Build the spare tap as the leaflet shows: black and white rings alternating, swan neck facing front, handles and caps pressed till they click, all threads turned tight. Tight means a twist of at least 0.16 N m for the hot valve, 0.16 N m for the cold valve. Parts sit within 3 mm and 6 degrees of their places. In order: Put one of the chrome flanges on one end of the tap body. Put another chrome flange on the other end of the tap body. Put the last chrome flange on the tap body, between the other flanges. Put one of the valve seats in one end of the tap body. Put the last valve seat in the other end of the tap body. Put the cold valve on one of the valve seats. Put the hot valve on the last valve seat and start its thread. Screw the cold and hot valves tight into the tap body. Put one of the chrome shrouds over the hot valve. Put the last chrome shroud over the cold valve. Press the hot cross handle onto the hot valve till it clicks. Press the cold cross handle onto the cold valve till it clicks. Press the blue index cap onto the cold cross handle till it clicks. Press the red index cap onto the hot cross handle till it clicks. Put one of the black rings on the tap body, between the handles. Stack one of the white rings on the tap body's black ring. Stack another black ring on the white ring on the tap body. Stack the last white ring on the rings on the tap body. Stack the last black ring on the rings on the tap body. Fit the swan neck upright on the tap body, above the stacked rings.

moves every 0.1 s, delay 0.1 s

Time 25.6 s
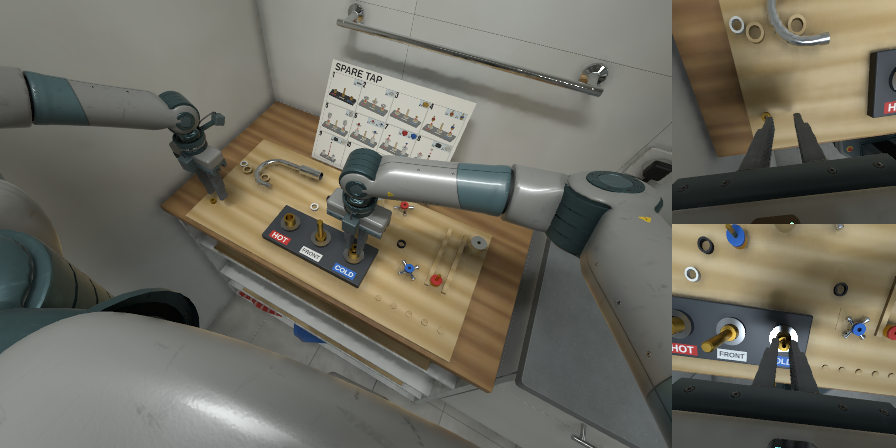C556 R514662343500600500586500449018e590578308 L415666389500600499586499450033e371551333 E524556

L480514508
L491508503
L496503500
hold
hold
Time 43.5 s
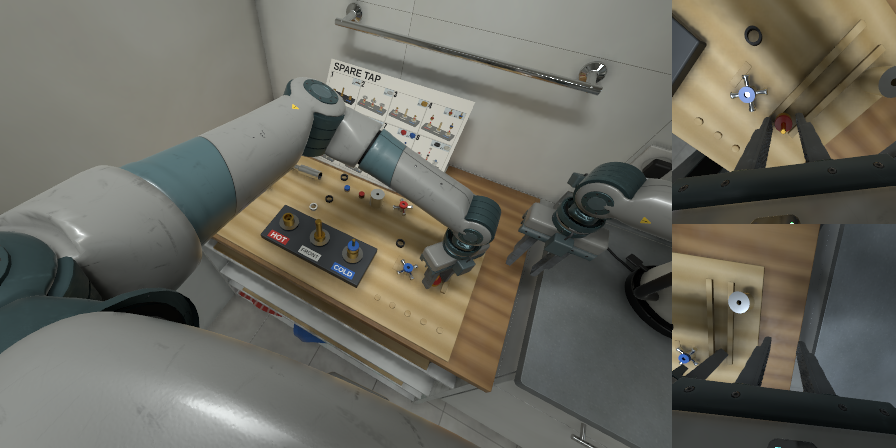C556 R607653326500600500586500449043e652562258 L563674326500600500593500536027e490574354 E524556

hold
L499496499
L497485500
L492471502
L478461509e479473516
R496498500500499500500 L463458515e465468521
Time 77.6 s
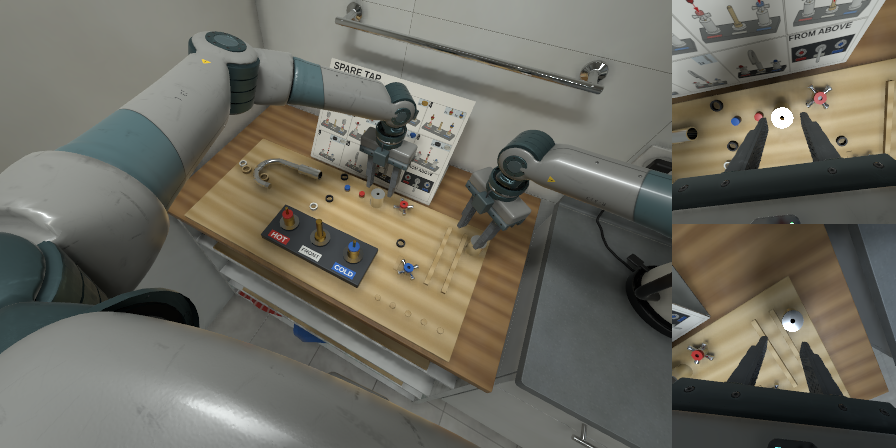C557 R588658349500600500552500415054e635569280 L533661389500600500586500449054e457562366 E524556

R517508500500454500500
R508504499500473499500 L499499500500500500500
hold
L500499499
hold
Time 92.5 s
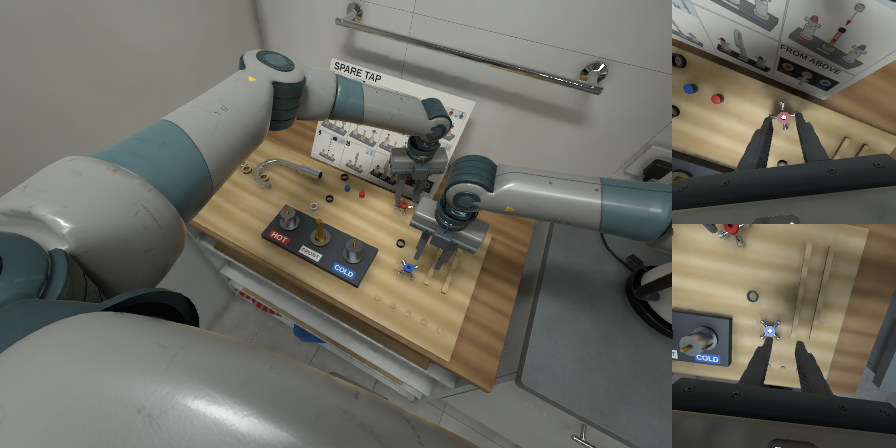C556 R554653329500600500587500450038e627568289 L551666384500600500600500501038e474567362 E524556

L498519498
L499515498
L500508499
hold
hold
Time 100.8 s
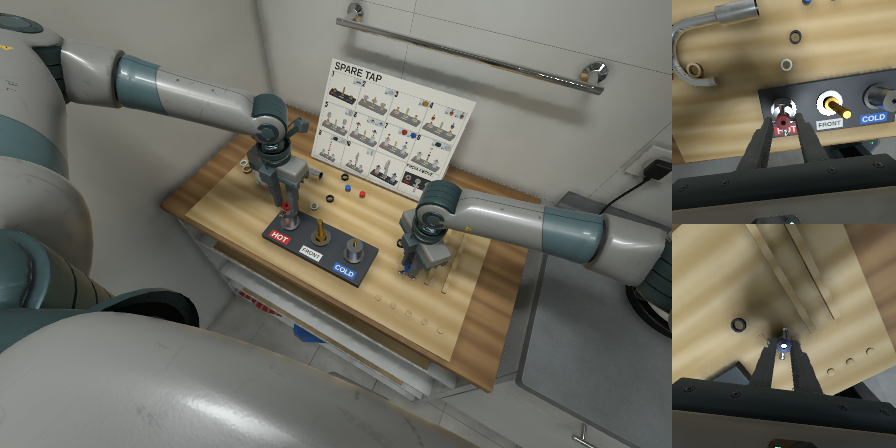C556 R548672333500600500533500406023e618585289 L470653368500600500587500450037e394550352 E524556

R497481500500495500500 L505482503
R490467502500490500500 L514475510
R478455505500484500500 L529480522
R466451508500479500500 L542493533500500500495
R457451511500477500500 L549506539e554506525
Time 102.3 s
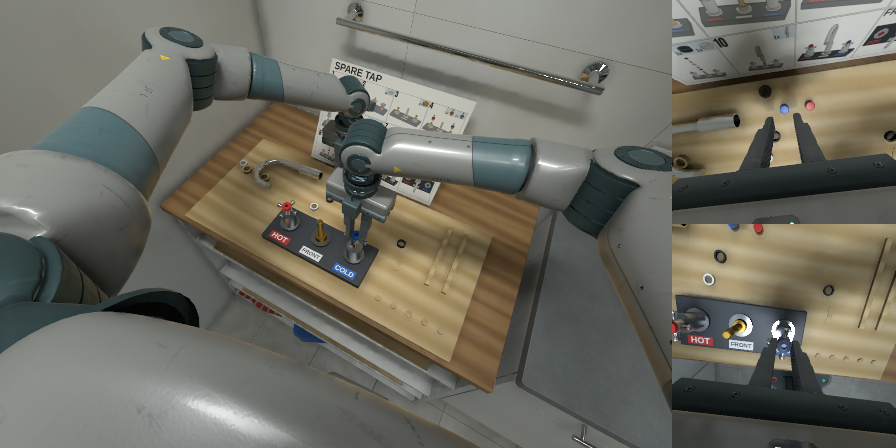C557 R513647342500600500586500450023e591569309 L510666401499600499587500450032e442563365 E524556

hold
hold
hold
R501499499 L501499499501500500500
hold
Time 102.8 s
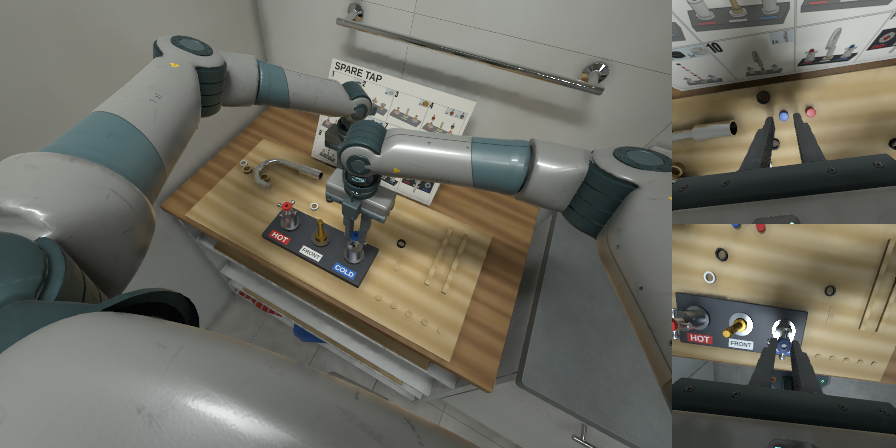C557 R513647342500600500587500450023e591569310 L511668401500600499587500450032e443563365 E524556

hold
R500501499
R500504499
R500507499
R501508499
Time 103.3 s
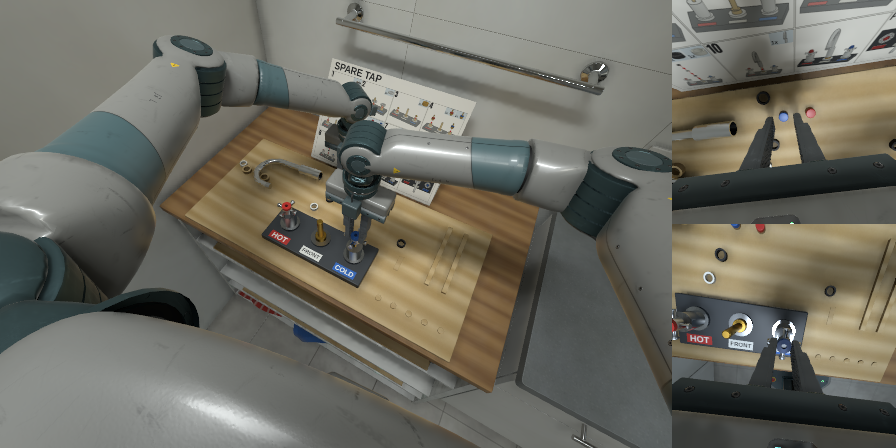C557 R513648343500600500587500450023e590570310 L511668402500600500587500450032e443563365 E524556

R501506499
hold
hold
hold
R500503498
R500507498
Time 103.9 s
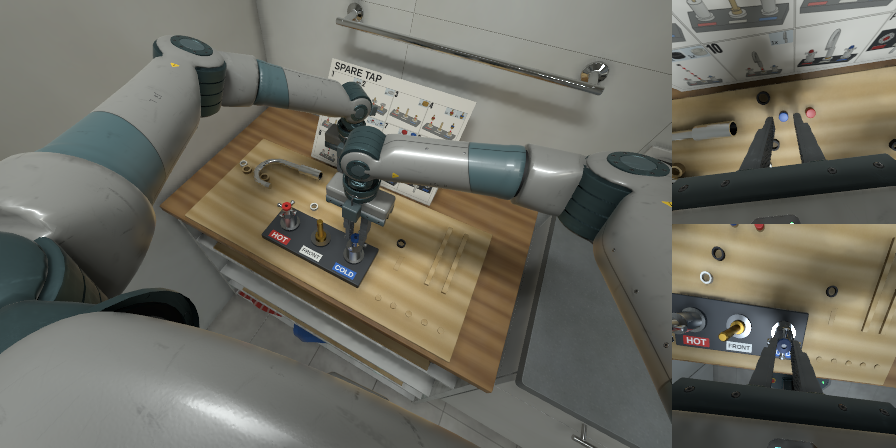C557 R513651343500600500587500450023e590571309 L511668402500600500587500450032e443563365 E524556

R500511498
R500512499
R500514499
R501518499
R501518499 L500500500
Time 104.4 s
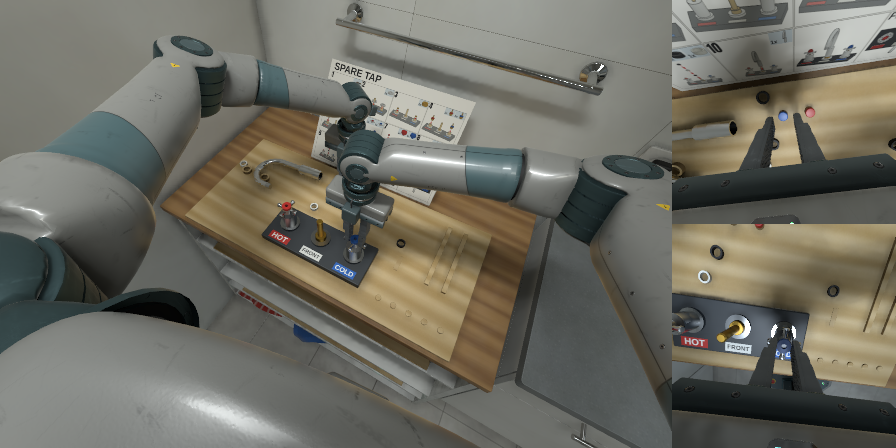C556 R513653344500600500587500450023e590572310 L511668402500600500587500450032e443564366 E524556

hold
hold
R501510498 L500508501
R501503498 L500516501
R501500498 L499519500
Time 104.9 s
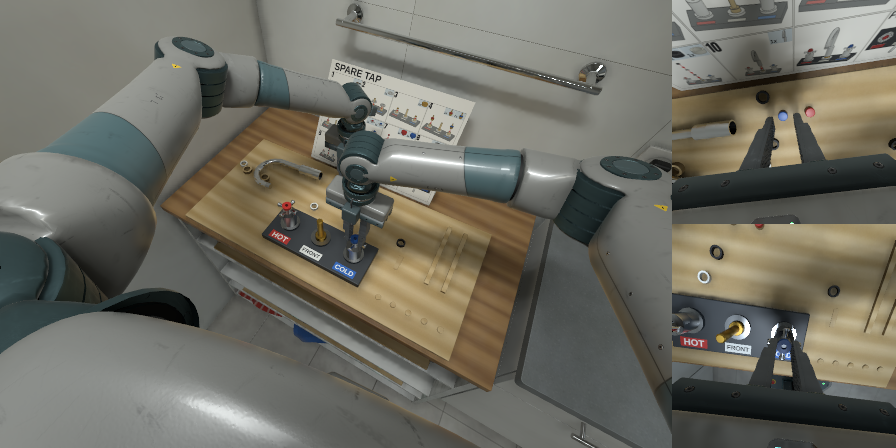C556 R513653344500600500587500450023e590572310 L511669403500600500587500450032e444566366 E524556

R500498498 L500514499
hold
L500501498
hold
L500499499500500500475
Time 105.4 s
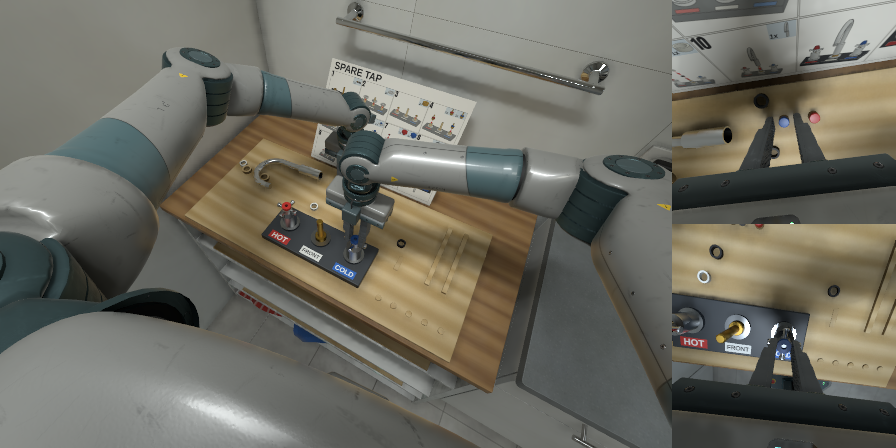C557 R513653343500600500587500450023e590572309 L511674402500600500587500450032e444568364 E524556

hold
hold
hold
hold
hold
R500498498500500500514
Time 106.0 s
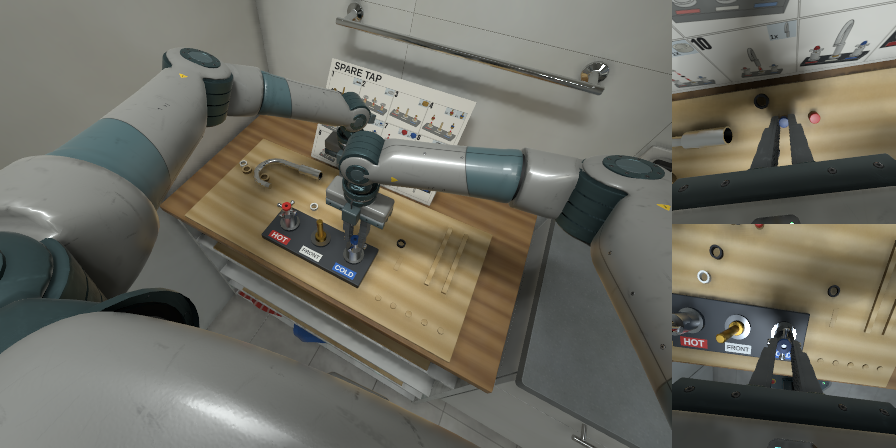C557 R513653343500600500587500450023e590572309 L511674402500600500587500450015e444568364 E524556

hold
hold
R501499499
R505494500
R512485500
R526480501 L500491498
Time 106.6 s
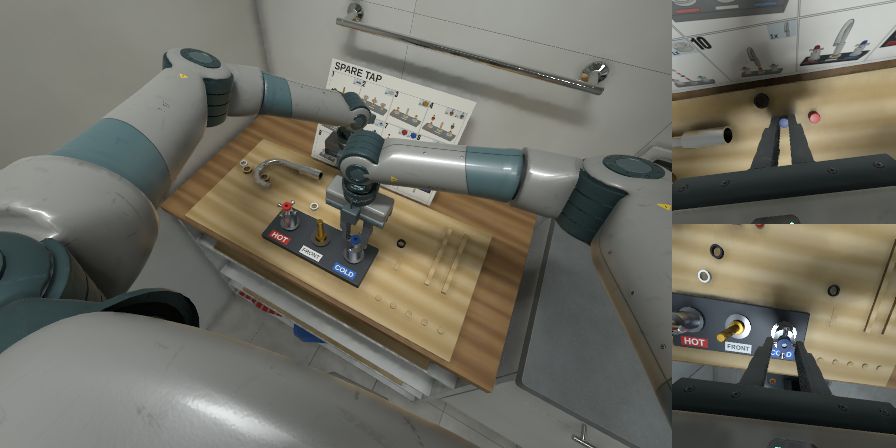C557 R514652343500600500587500450037e591571309 L511674402500600500587500450015e445568364 E524556

R542483501 L500477498
R556490502 L501464490e491477504
R562496502 L502458474
R564500502 L503459457
R563504502 L502463446
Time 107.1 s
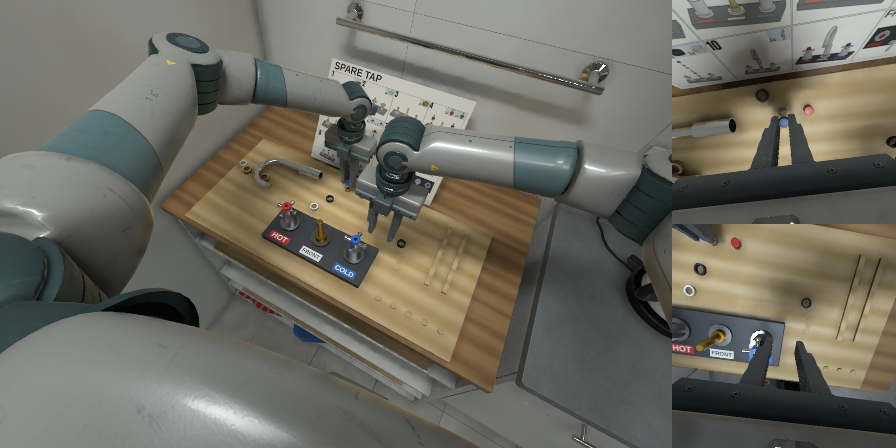C557 R533647344500600500587500450037e609566302 L511663397500600501587500450015e439559366 E524556

R560507503 L502467442
R554510503 L503470440e488484500
R542512502 L503472440e495483501
R529514500 L503475438
R516512499 L503477437
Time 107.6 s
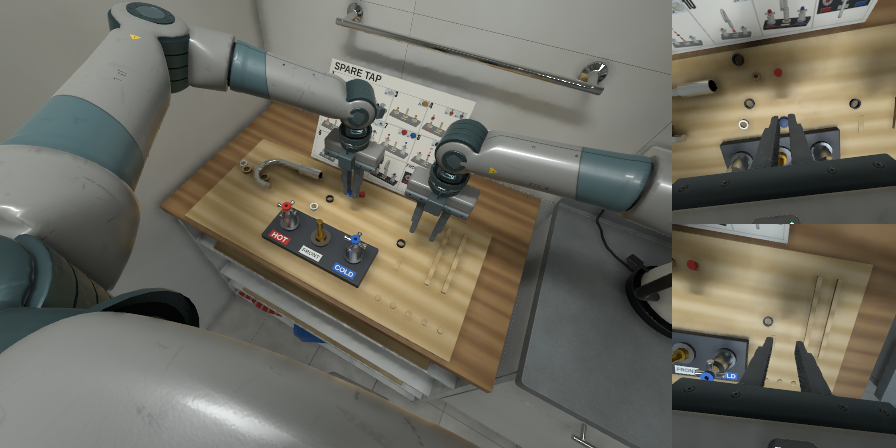C556 R556650346500600500587500450037e622567293 L512649373500600501587500450015e433550366 E524556

L502480436
L503486439
L502495444
L502504456e514507501
L502511471e511508501
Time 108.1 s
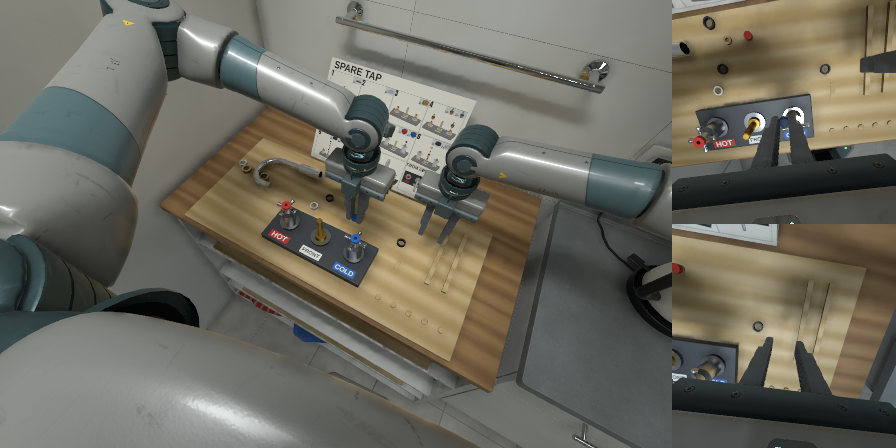C556 R559652346500600500587500450037e623567293 L513643348500600500587500450015e435549367 E524556

L501511485
L500508494
R500499499
L500500498
hold
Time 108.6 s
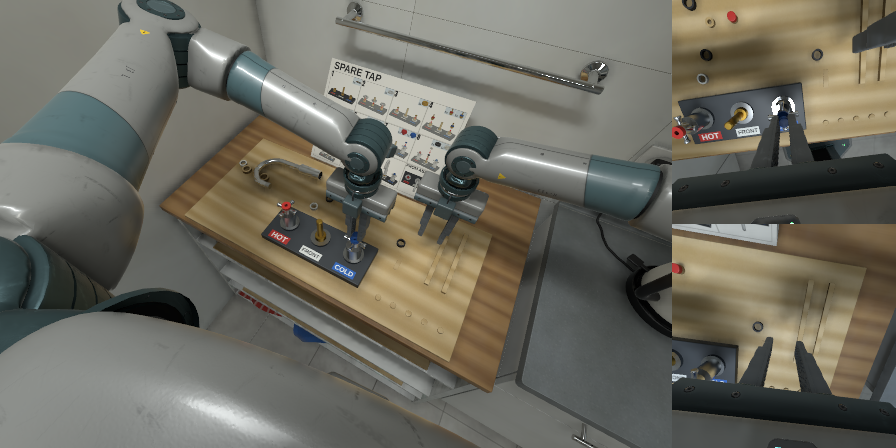C557 R559653346500600500587500450037e623567293 L513647343500600500587500450015e437551367 E524556

hold
L500501499
L499504500
L499507500
L500507499
L500505499
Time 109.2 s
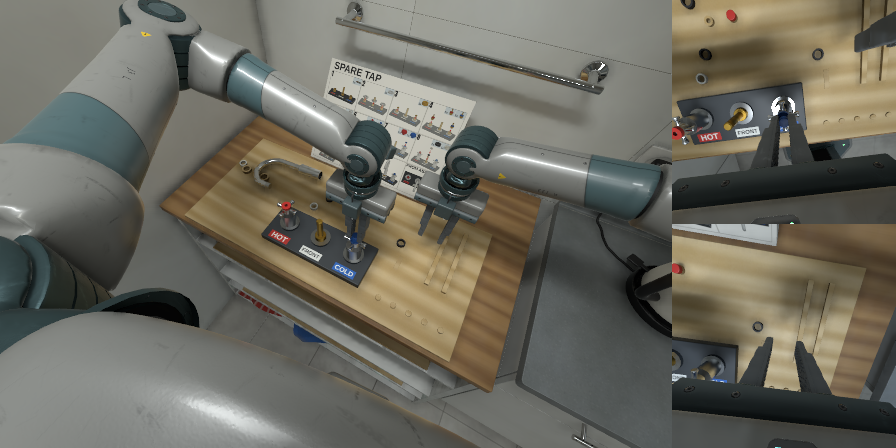C556 R559653346500600500587500450037e623567293 L513649343500600500587500450015e437553367 E524556

hold
hold
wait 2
L500503498
L500507498
L500510498
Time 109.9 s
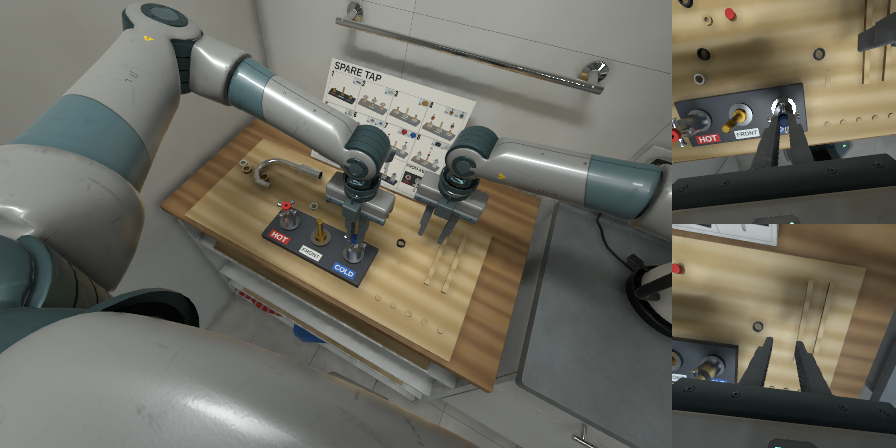C556 R559653346500600500587500450037e623567293 L513650343500600500587500450015e437554367 E524556

L500513498
L500514498
hold
L500513498
hold
hold
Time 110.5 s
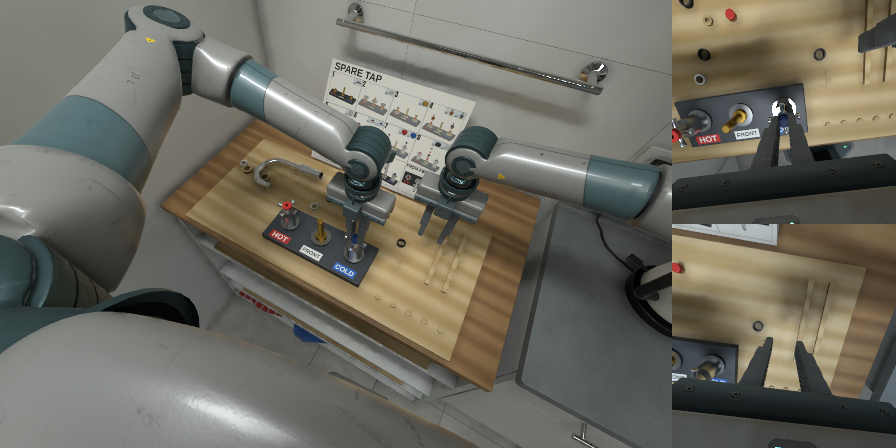C556 R559653347500600500587500450037e623568294 L514650344500600500587501450015e438554367 E524556

L500508498
L500503498
L500500498
L500498498
L500497498
hold
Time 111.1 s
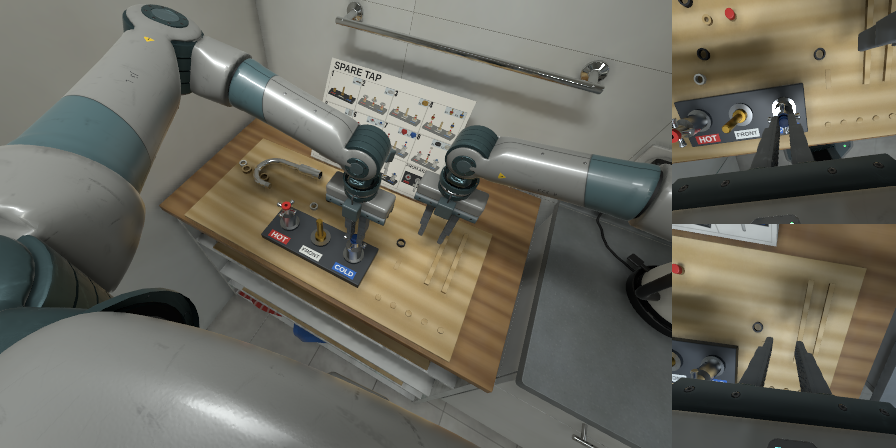C557 R559653346500600500587500450037e623567293 L513650343500600500587500450015e437554366 E524556

hold
hold
L500499498
hold
hold
hold
L500499499500500500500
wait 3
L500499499500500500513
hold
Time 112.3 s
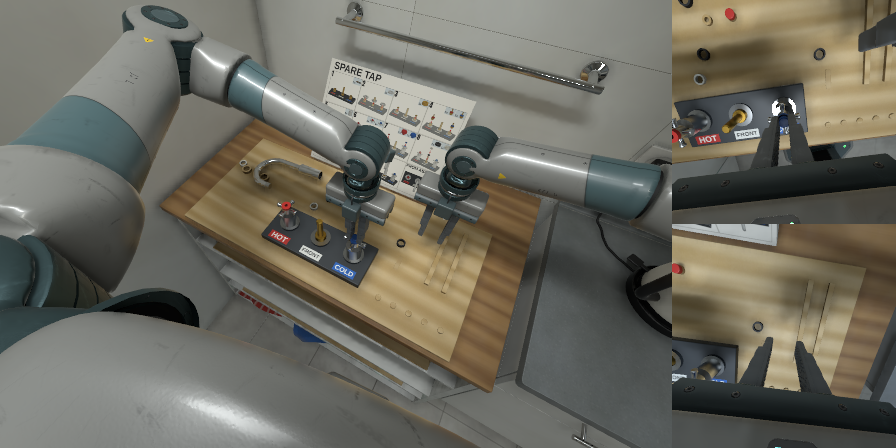C556 R559653346500600500587500450037e623567293 L513650343500600500587500450017e437554366 E524556

hold
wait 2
L501491501
L501478505
L504475519
L506485539500500500504
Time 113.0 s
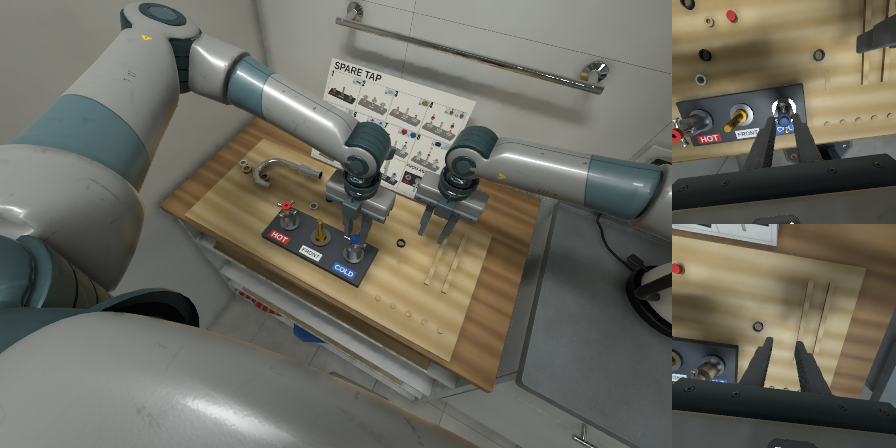C557 R559653346500600500587500450037e623567293 L513646344500600500587500450028e436551366 E524556

L508502554
L510514562e505506500
R497506502 L510523562e513509501
R491516505 L509527560
R484524507 L509531558
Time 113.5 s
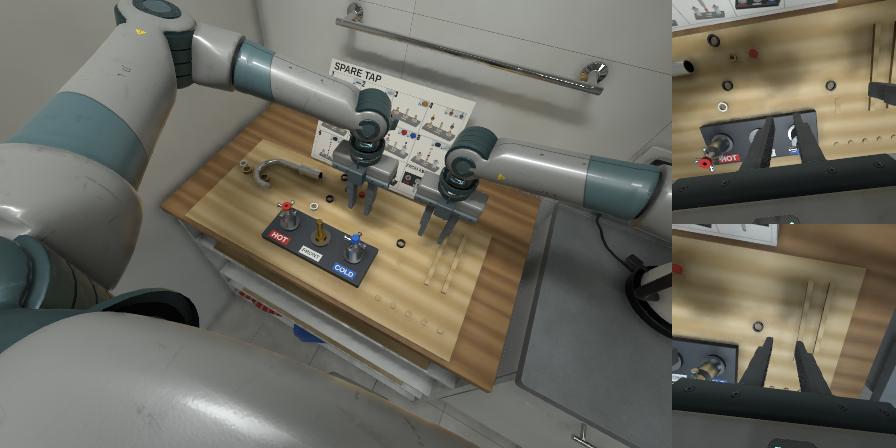C556 R558654346500600500587500450037e622569293 L517649368500600499587500450032e438552367 E524556

R480525510 L509532557
R477525512 L508532553
R476525512 L507531545
R479522511 L506526534
R484519508 L504521523
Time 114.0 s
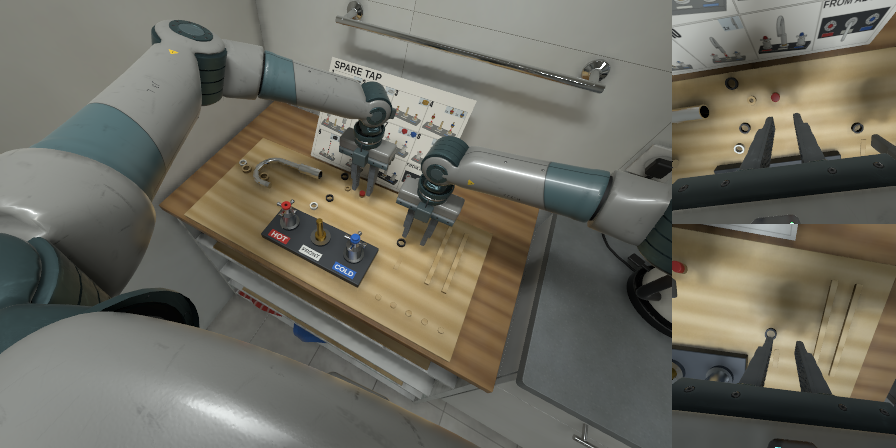C557 R549664351500600499587500450037e611576298 L521662390500600499587500450032e447561366 E524556

R490513505 L503514511e515509498
L501507504e509504499
L501502500
hold
hold
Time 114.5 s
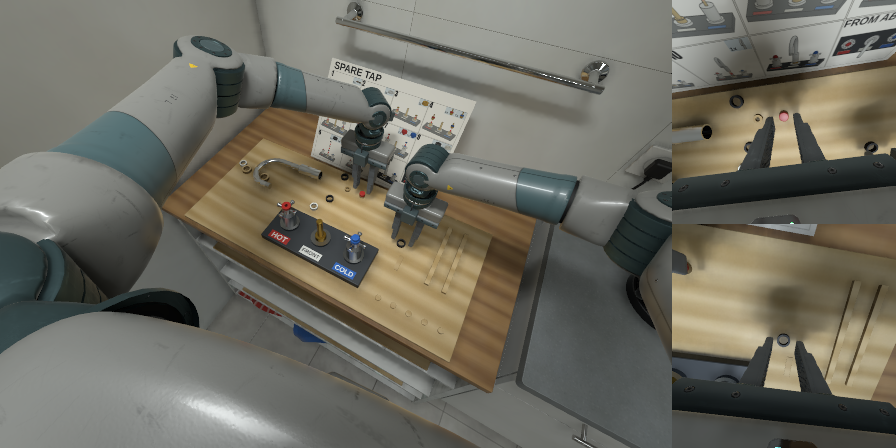C557 R546670353500600500587500450037e607578299 L521668395500600500587500450032e450564365 E524556

L500500499
L500507499
L500514499
L500517498
L501513499
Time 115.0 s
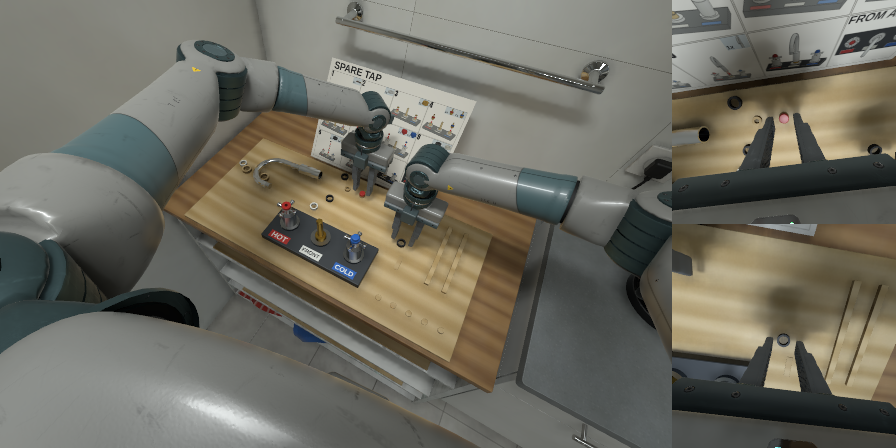C557 R546669353500600500587500450037e607578299 L522672395500600499587500450032e451566365 E524556

L500507499501500500500
hold
hold
L500499499500500500475
hold
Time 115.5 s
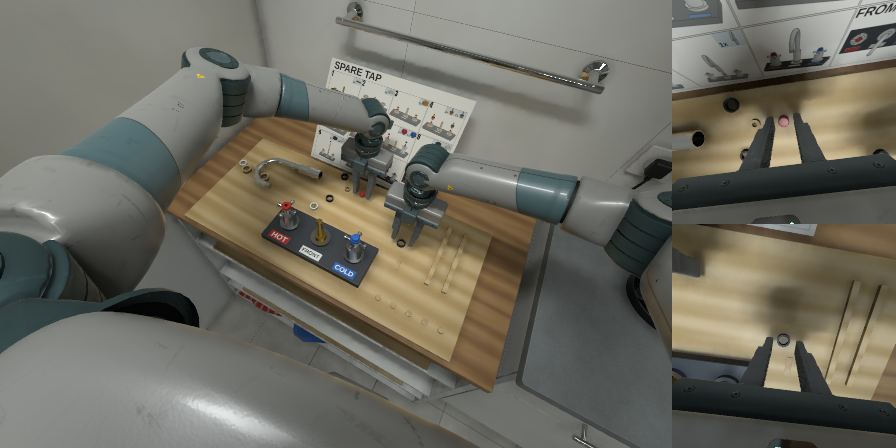C557 R546669353500600500587500450037e607578299 L521674395500600500587500450032e451568365 E524556

hold
hold
L500496498
L500484498
L498470497
L486460491
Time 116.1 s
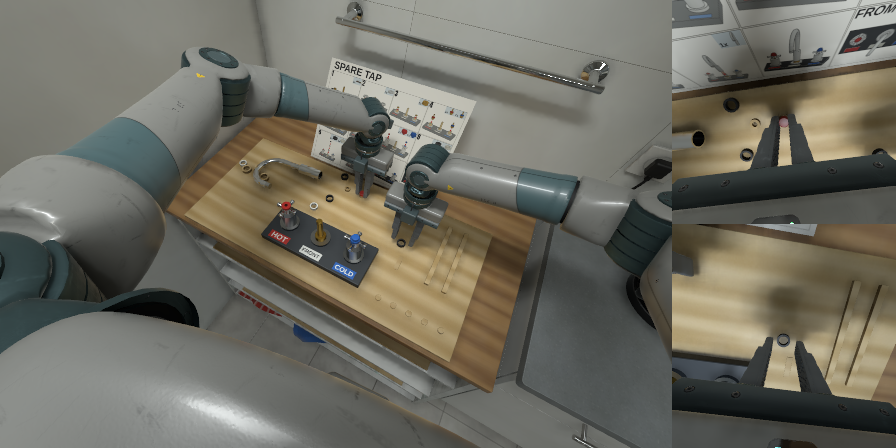C557 R546669353500600500587500450037e607578299 L522671395500600500587500450015e450565365 E524556

L471459483e464471504
L458462477
L452465473
L450468471
L449471471
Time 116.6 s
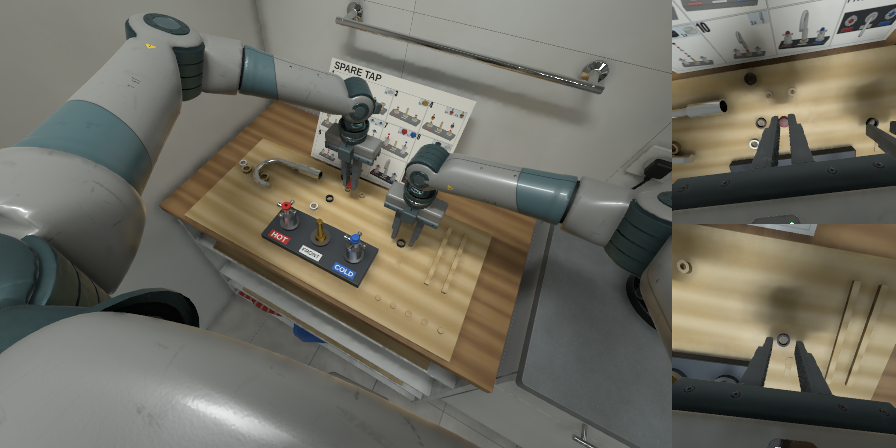C557 R546669353500600500587500450037e608578299 L508655388500600501587500450015e429553365 E524556

L448473470
L448475470e445485484
L447478469e446486481
L447482470e449489479
L450490471e453494478
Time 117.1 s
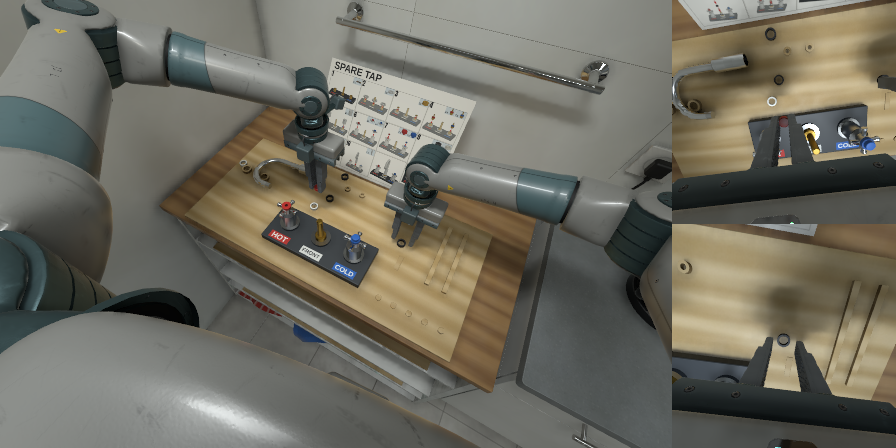C557 R546670353500600500587500450037e608578299 L485645376501600501587500450015e404547358 E524556

L457499475e462500480
L470507482e475502486
L483512489
L493510494
hold
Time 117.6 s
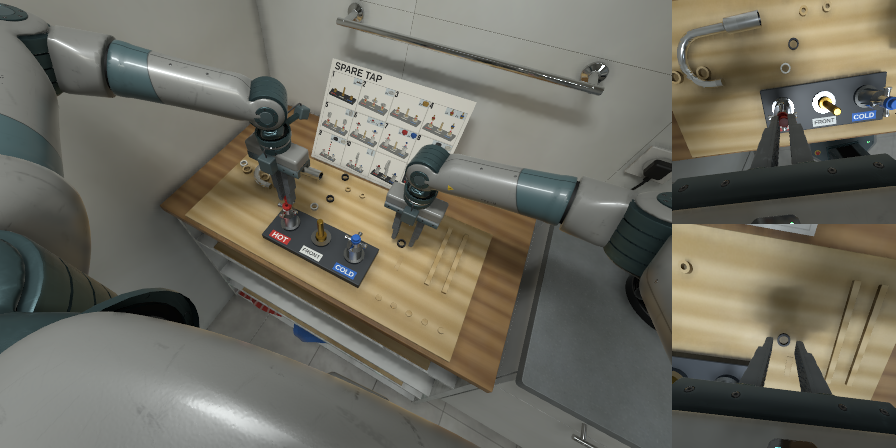C556 R546670354500600500587500450037e608579299 L471646368500600500587500450015e393548352 E524556

hold
hold
L500501499
L500504499
L500507499
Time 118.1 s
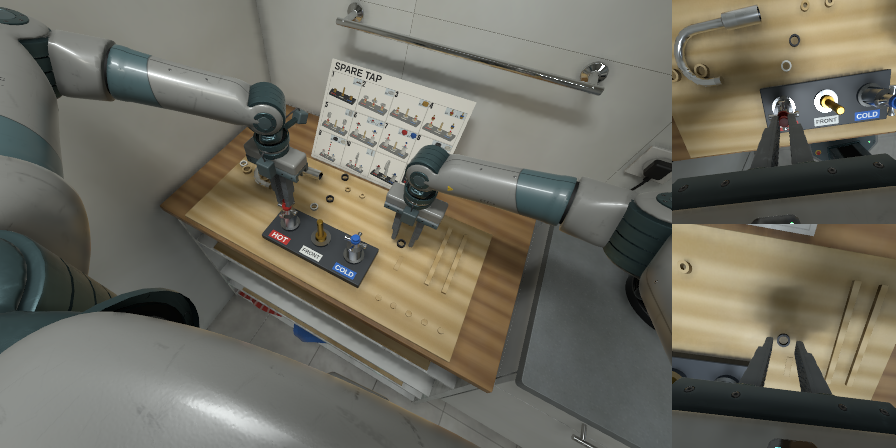C556 R546670354500600500587500450037e608578299 L470647368500600500587500450015e393548352 E524556

L500507499
L501505499
hold
hold
hold
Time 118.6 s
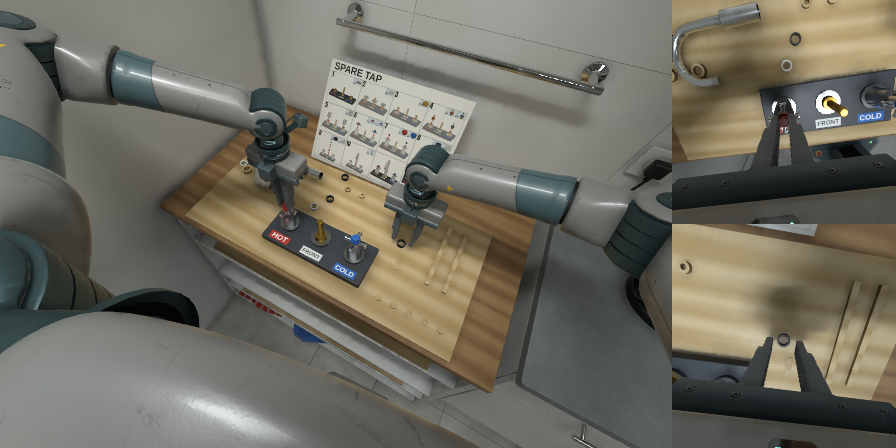C556 R546670354500600500587500450037e608578299 L470650368500600500587500450015e394549352 E524556

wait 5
L501502499
L501506499
L501510499
L501513499
L501514499
hold
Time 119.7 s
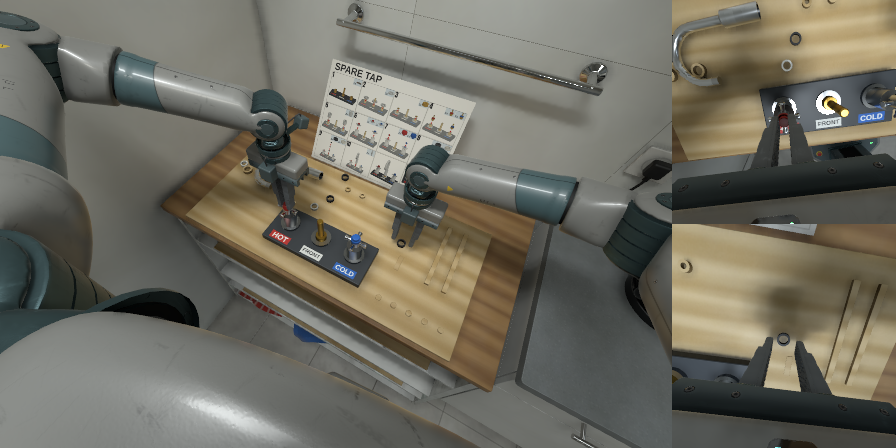C556 R546670354500600500587500450037e608579300 L470651369500600500587501450015e394550353 E524556

hold
R501508501 L501507499
R501515501 L501502499
R501518500 L501499499
R501514500 L501497499
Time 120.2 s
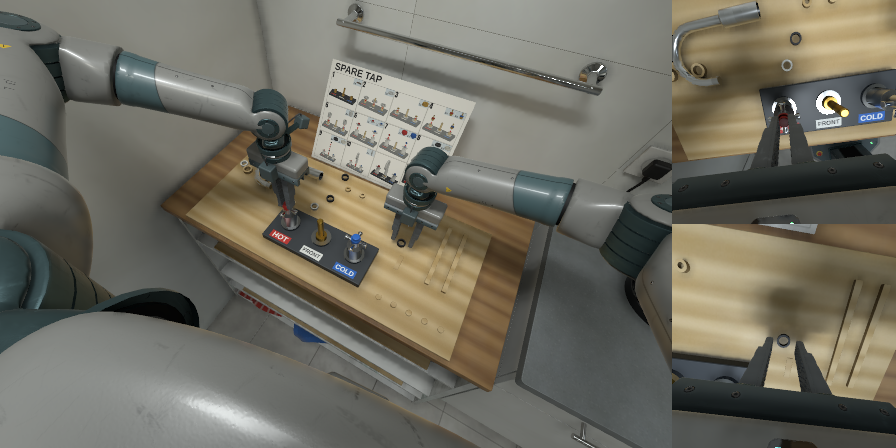C556 R547673354500600500587500450037e607581300 L470650369499600500587500450015e394550353 E524556

R501507498
hold
hold
R501499498501500500473
hold
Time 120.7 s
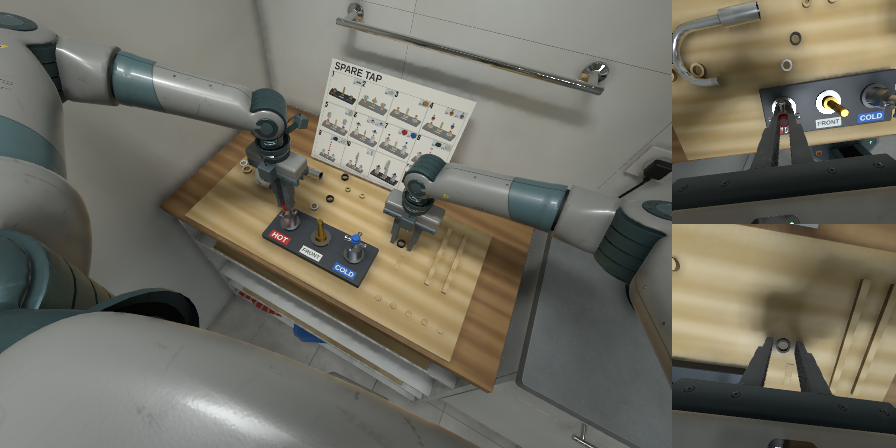C557 R547676354500600500587500450034e606582299 L470650368500600500587500450015e394550352 E524556

hold
hold
hold
R500500499
hold
hold
L501499499
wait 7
L501499499500500500513
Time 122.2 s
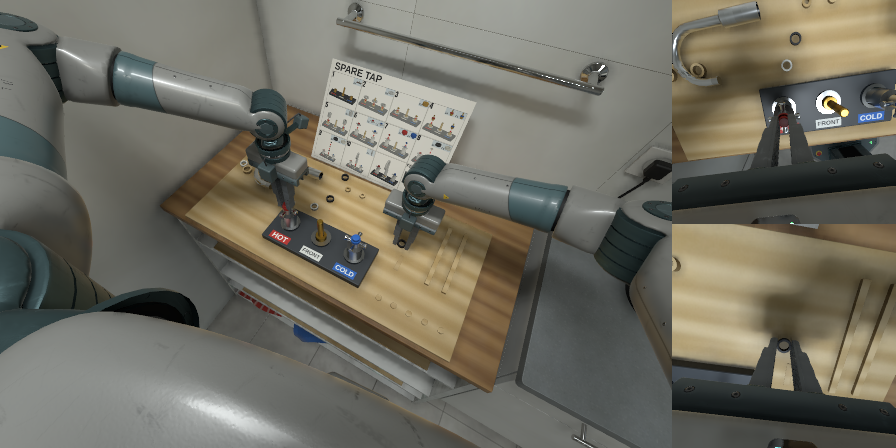C556 R547676354500600500587500450022e606582299 L470650368500600500587500450015e394550352 E524556

hold
hold
hold
R501496499 L499496499
R501484499 L496486504501497500500
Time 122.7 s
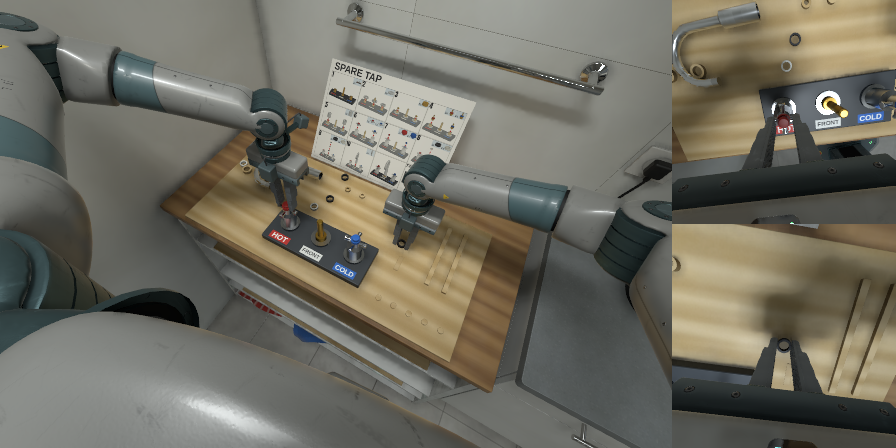C556 R546676354500600500587500450022e606582299 L470650368500600500587500450028e394550352 E524556

R499468499 L492476511501493500500
R493451499 L482479526500488500500
R485442499 L472490538500484500500
R474441500 L465503548500481500500
R463447500499500500500 L463510550500481500510e494501496
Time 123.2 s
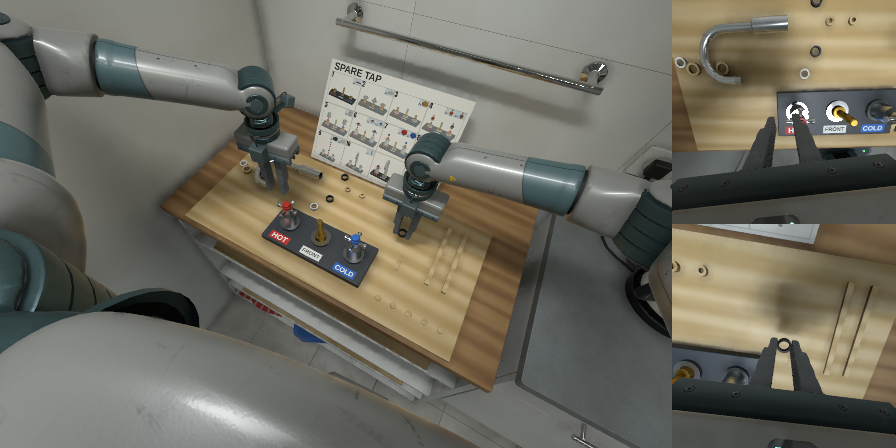C556 R542657354500600501587500450022e608572302 L462645380500600500594500466028e388548349 E524556

R451457500 L463514550500481500500
R444467500 L464515550501481500500
R439477500 L465517549501481500500
R436485500 L466518549501481500500
R434494500 L466521548501481501500
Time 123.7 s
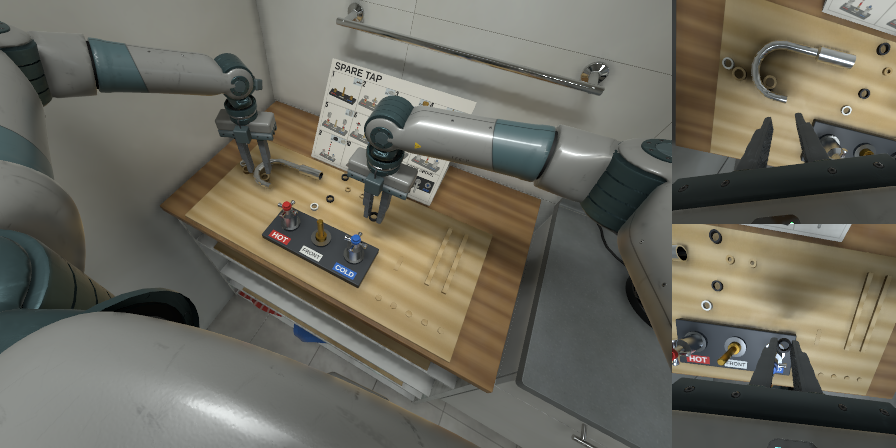C557 R519644355500600500587500450022e591565311 L447652402501600499600499494038e389550349 E524556

R435501500 L466522548501481501500
R442506500 L466524547501481501500e524518513
R452509500 L467524545501481500500e528518514
R466511500 L471524541502481501500
R478510499 L476523534502482501500
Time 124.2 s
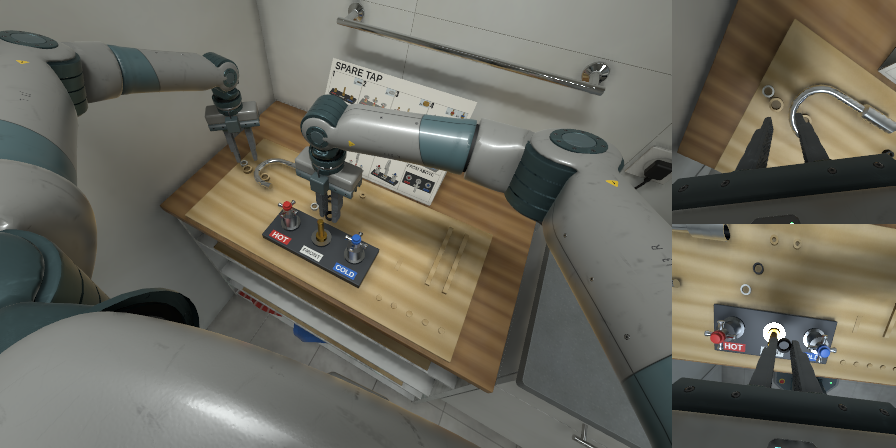C557 R495646355501600500587499450022e570567315 L432663422501600499597500522038e398558353 E524556

R489507499 L484520523501484501500
L490516514501488500500
L496509506501493500500
hold
hold
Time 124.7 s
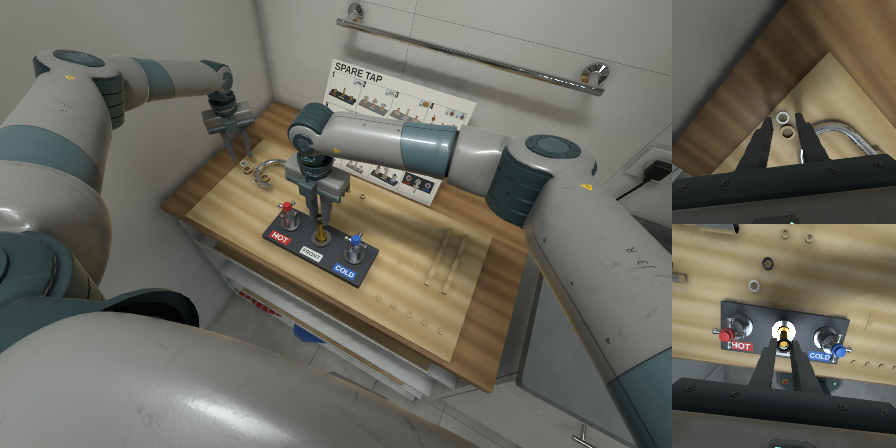C557 R492648355500600500587500450022e566569314 L427670429500600500592500538038e405564355 E524556

hold
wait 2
L501499498
R500501499 L500506497
R500504499 L499513496
R500508499 L499514497
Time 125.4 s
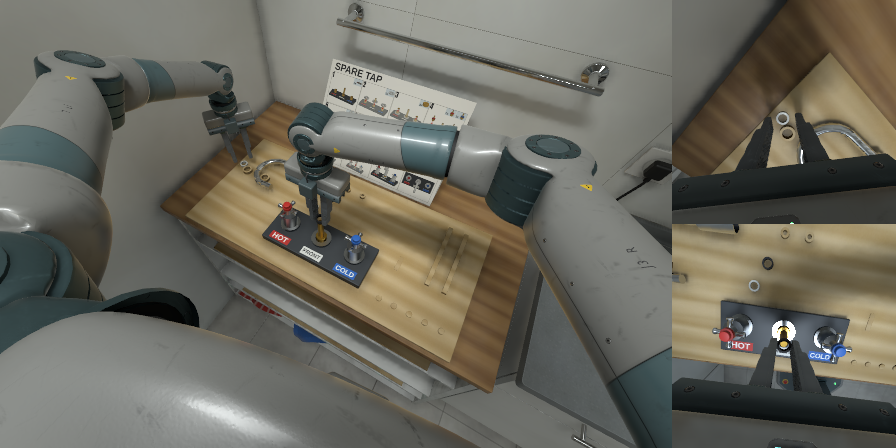C557 R492649355500600500587500450022e566569315 L427671429500600500593500538038e406565356 E524556

R500511499 L500511498
R501518498 L501507498
R501525498 L501505498
R501532499
R500529499 L501501499
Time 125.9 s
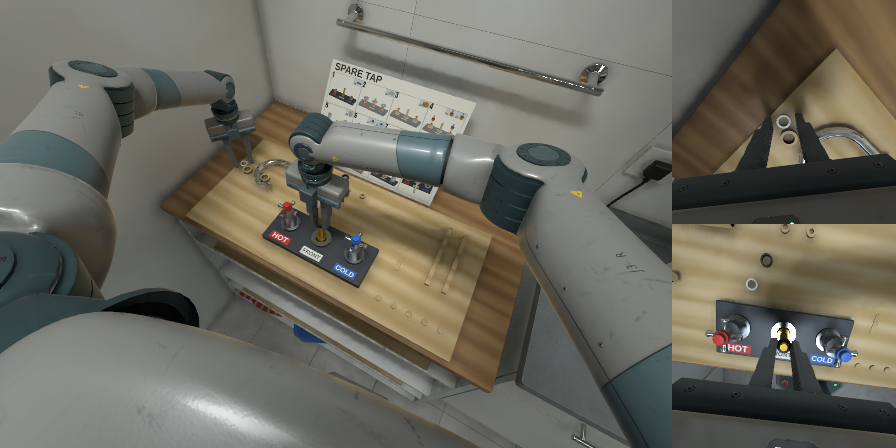C557 R492656355500600500587500450022e565574314 L427676429500600500592500538038e407568356 E524556

R501526499
R501521499
R501513499
R500506499
hold
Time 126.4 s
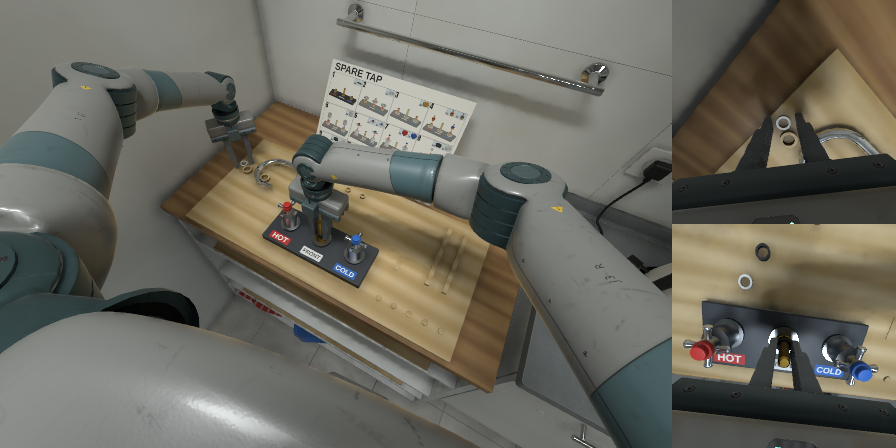C557 R492666355500600500587500450022e563578312 L427677429500600500593500538038e407568356 E524556

L500498498500500500472
hold
hold
hold
hold
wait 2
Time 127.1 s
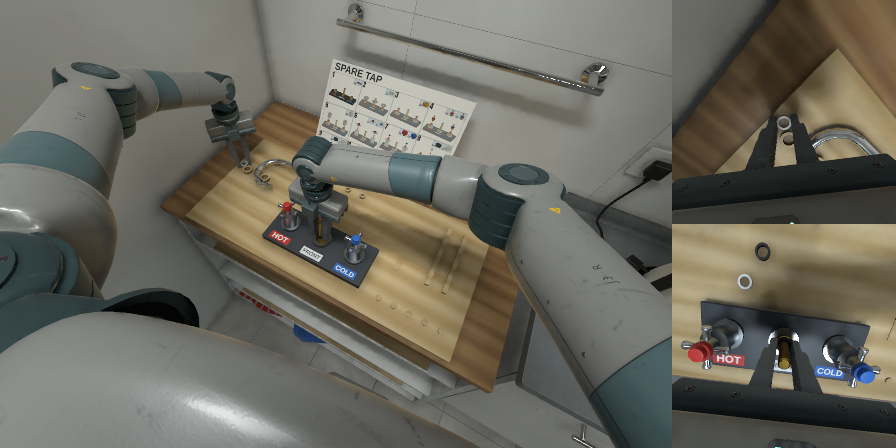C557 R492666355500600500587500450022e563578312 L427677429500600500593500538022e407568356 E524556

hold
hold
hold
R501499499500500500515
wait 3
R500491498 L501490496500501501500
R500477498 L503477495500504501500
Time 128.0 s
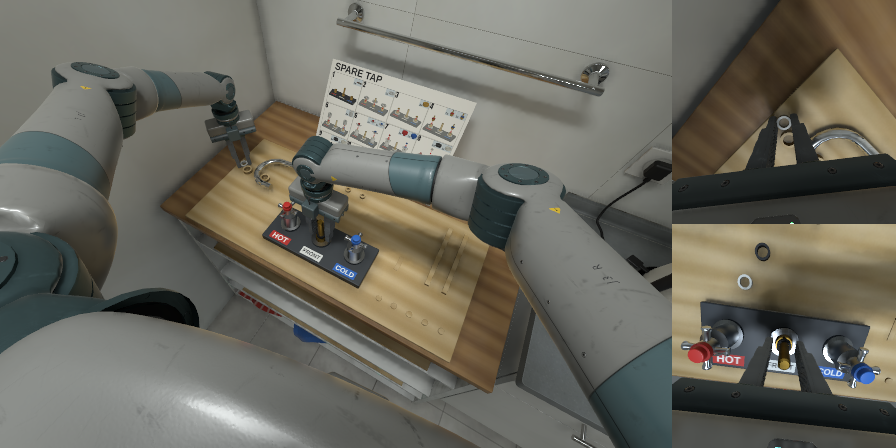C557 R492666355500600500587500450037e563578312 L427676429500600500593500538022e407568355 E524556

R501461498 L510464487500507500500
R503448498 L520457475500511500500e475469494
R513448494 L531458463500514500500e473468491
R529458489 L538462455500515500500e478474493
R546473483 L542467452499515500500e484479493
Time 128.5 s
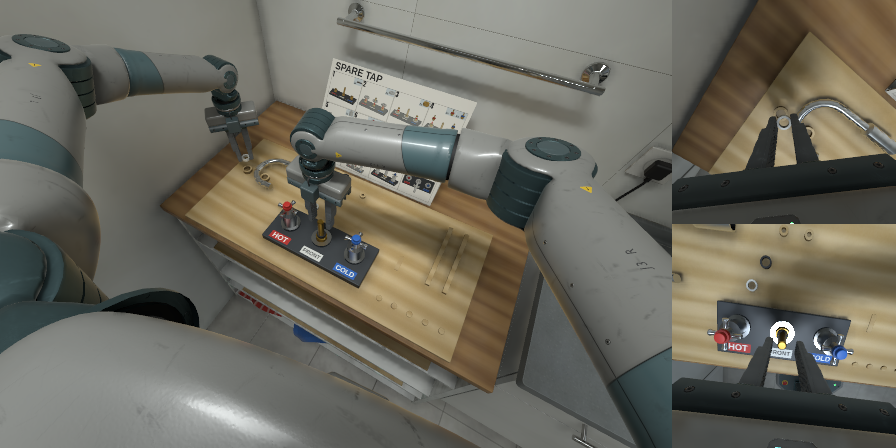C557 R496647354500600500587500450037e571567315 L436660419499600501597500523022e396555352 E524556

R556485481e557496490 L544471451499515500500
R560493479 L544474450499515500500
R560498479 L544476450499516499500
R559501478 L543478449499516499500
R559503478 L544479449499515499500e507491505
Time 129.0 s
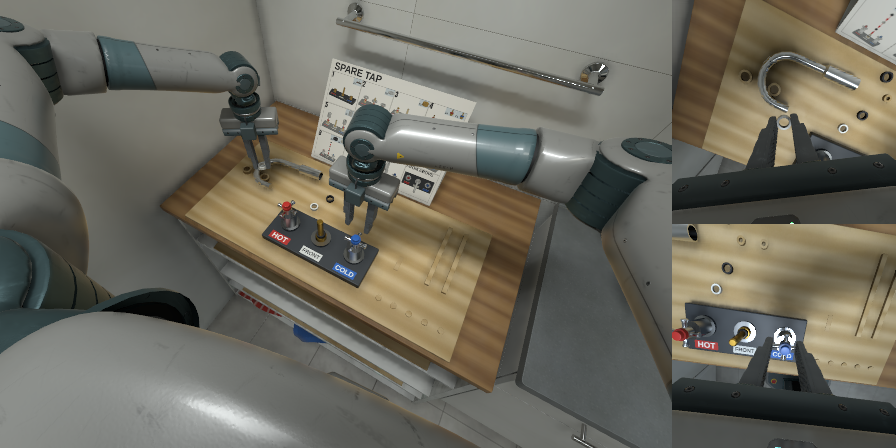C557 R520644346500600501587500450037e596566309 L454649398500600501600500500022e391549350 E524556

R559506478 L544482448499515500500
R559509479 L546483448499515500500
R556512480 L546485448499515500500
R549515482 L546487448499515500500
R538516485 L546491448499515500500e529498516
